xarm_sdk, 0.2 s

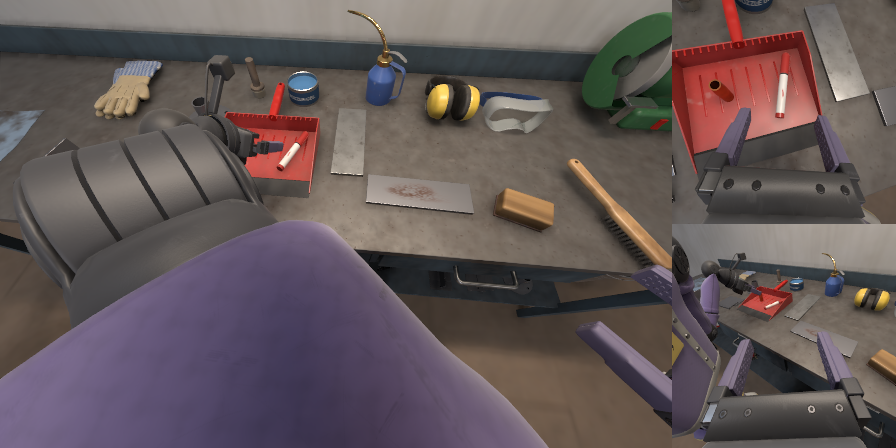R 257 -82 258, 13 98 -12, 99 -13 2, 68. L 178 408 121, 68 32 -66, 42 -91 0, 68. Camera 72 48 440, 29 35 -89, 77 -64 0
right.set_servo_cartesian([257.2, -81.8, 258.3, 172.4, -83.1, 89.9])
right.set_gripper_position(850)
left.set_servo_cartesian([178.2, 407.9, 121.5, -179.8, -48.8, 24.9])
left.set_gripper_position(845)

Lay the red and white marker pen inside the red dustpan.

right.set_servo_cartesian([257.3, -81.7, 258.3, 172.0, -83.1, 90.3])
left.set_servo_cartesian([170.3, 403.7, 129.0, -180.0, -48.7, 24.9])
